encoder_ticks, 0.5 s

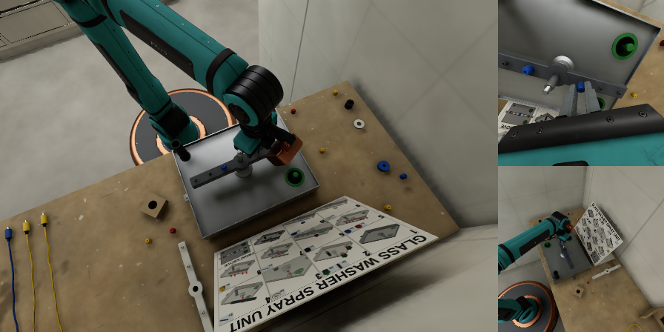R joints -36 -9 110 0 80 -1, 467 289 137, 0 0 -100, -60 80 0, 15. Camera 725 220 712, -36 6 -93, 29 95 -6
1644,1941,3294,2046,2954,2037,15

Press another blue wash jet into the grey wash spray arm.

1644,1945,3317,2046,2927,2037,0
